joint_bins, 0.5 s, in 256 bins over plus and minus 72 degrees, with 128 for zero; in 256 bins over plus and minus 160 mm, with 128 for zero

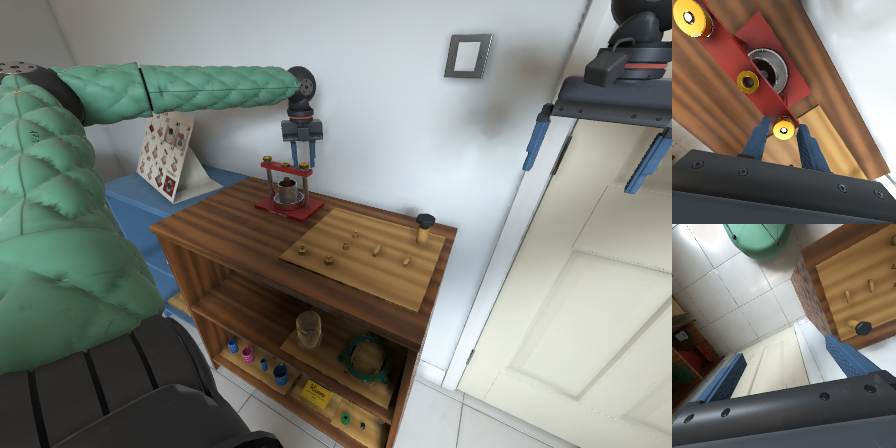R joints 114 24 -86 104 -65 97 -97, 639 61 1110, 0 0 -100, 0 100 0, 110. L joints -13 107 15 100 107 -88 -112, 643 669 971, -1 -1 -100, 81 -59 0, 38. Torso joints 481. Camera 126 65 1261, 62 57 -54, 68 -74 0

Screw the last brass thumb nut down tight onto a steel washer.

128 128 128 128 128 128 128 255 132 136 118 128 134 135 232 88 128
